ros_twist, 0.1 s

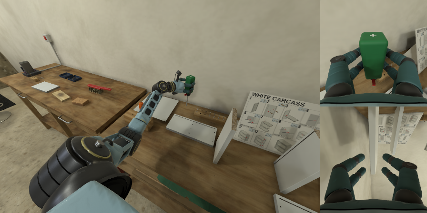R 416 -347 189, 98 19 0, -19 98 0, 38, tips 19 -27 131, 19 27 131, -19 27 131, -19 -27 131. L 704 423 260, 96 -20 -19, -21 -98 1, 34, tips 19 24 130, 19 -27 131, -19 -26 131, -19 24 130. Base. Head 47 39. Camera 112 63 622, 54 57 -62, 73 -69 0

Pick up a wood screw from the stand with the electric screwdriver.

right_twist: {linear: {x: 0.001, y: -0.004, z: -0.002}, angular: {x: 0.00, y: 0.00, z: 0.00}}
right_gripper: {position: 0.038}
right_thumb: {thumb_x: 0.000, thumb_y: 0.000, thumb_z: 0.000}
right_index: {index_x: 0.000, index_y: 0.000, index_z: 0.000}
right_middle: {middle_x: 0.000, middle_y: 0.000, middle_z: 0.000}
right_ring: {ring_x: 0.000, ring_y: 0.000, ring_z: 0.000}
left_twist: {linear: {x: 0.098, y: -0.100, z: -0.043}, angular: {x: -0.01, y: 0.00, z: 0.18}}
left_gripper: {position: 0.019}
left_thumb: {thumb_x: 0.000, thumb_y: 0.000, thumb_z: 0.000}
left_index: {index_x: 0.000, index_y: 0.000, index_z: 0.000}
left_middle: {middle_x: 0.000, middle_y: 0.000, middle_z: 0.000}
left_ring: {ring_x: 0.000, ring_y: 0.000, ring_z: 0.000}
cmd_vel: {linear: {x: 0.000, y: 0.000}, angular: {z: 0.00}}
head: {pan: 0.00, tilt: 0.00}
